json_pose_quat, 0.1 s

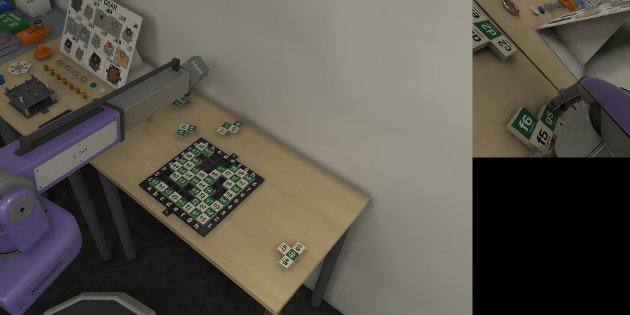R 853 122 816, 16 -1 -99, 19 98 2, 55, tips 15 12 122, 24 82 123, 6 82 123, -8 31 75, -18 31 67. Base. Camera -172 -684 1907, 59 32 -74, 50 -87 2
{"arm": {"position": [0.853, 0.122, 0.816], "rotation": [0.078, 0.095, 0.992, 0.001], "gripper": 0.055, "thumb": [0.015, 0.012, 0.122], "index": [0.024, 0.082, 0.123], "middle": [0.006, 0.082, 0.123], "ring": [-0.008, 0.031, 0.075], "little": [-0.018, 0.031, 0.067]}, "base": [0.000, 0.000, 0.000]}

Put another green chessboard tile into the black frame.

{"arm": {"position": [0.853, 0.123, 0.824], "rotation": [0.078, 0.095, 0.992, 0.002], "gripper": 0.040, "thumb": [0.016, 0.023, 0.121], "index": [0.023, 0.075, 0.123], "middle": [0.006, 0.073, 0.122], "ring": [-0.008, 0.030, 0.072], "little": [-0.016, 0.031, 0.063]}}
